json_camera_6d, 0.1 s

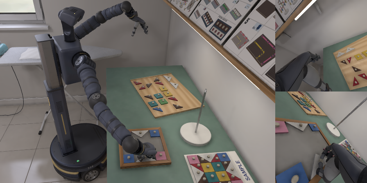R 42 344 1105, 1 81 58, 78 -37 51, 4, tips 18 33 106, 19 59 108, 7 45 63, -10 43 56, -22 41 51. L 16 -427 1576, -2 83 56, -87 26 -42, 96, tips 15 12 123, 21 -106 124, 4 -106 125, -13 -107 122, -28 -104 102. Base. Camera 1740, 2 -83 -56
{"right": {"position": [0.042, 0.344, 1.105], "rotation": [-0.625, -0.449, 0.639, 0.781, -0.367, 0.506], "gripper": 0.004, "thumb": [0.018, 0.033, 0.106], "index": [0.019, 0.059, 0.108], "middle": [0.007, 0.045, 0.063], "ring": [-0.010, 0.043, 0.056], "little": [-0.022, 0.041, 0.051]}, "left": {"position": [0.016, -0.427, 1.576], "rotation": [0.495, 0.494, -0.715, -0.869, 0.259, -0.422], "gripper": 0.096, "thumb": [0.015, 0.012, 0.123], "index": [0.021, -0.106, 0.124], "middle": [0.004, -0.106, 0.125], "ring": [-0.013, -0.107, 0.122], "little": [-0.028, -0.104, 0.102]}, "base": [0.000, 0.000, 0.000]}

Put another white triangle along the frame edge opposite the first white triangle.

{"right": {"position": [0.042, 0.340, 1.103], "rotation": [-0.624, -0.450, 0.638, 0.781, -0.367, 0.505], "gripper": 0.008, "thumb": [0.018, 0.029, 0.107], "index": [0.018, 0.062, 0.108], "middle": [0.007, 0.044, 0.063], "ring": [-0.010, 0.044, 0.055], "little": [-0.021, 0.041, 0.051]}, "left": {"position": [0.016, -0.427, 1.576], "rotation": [0.495, 0.494, -0.715, -0.869, 0.259, -0.422], "gripper": 0.096, "thumb": [0.015, 0.012, 0.123], "index": [0.021, -0.106, 0.124], "middle": [0.004, -0.106, 0.125], "ring": [-0.013, -0.107, 0.122], "little": [-0.028, -0.104, 0.102]}, "base": [0.000, 0.000, 0.000]}
